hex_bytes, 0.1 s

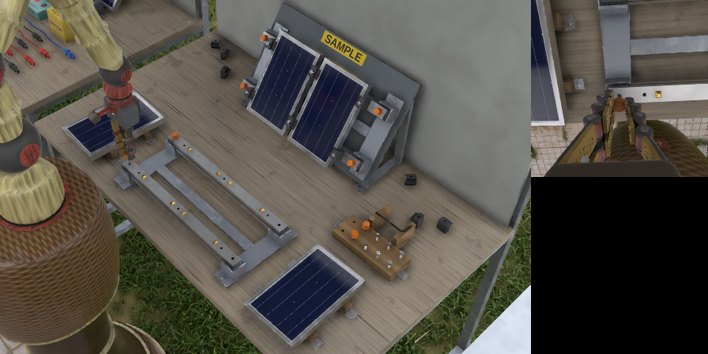R -381 1365 1385, -3 100 -2, 67 1 -74, 15. Base. Camera 1475, 0 73 69, 100 0 0

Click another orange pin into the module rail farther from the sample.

802804858800800800FF5800800800
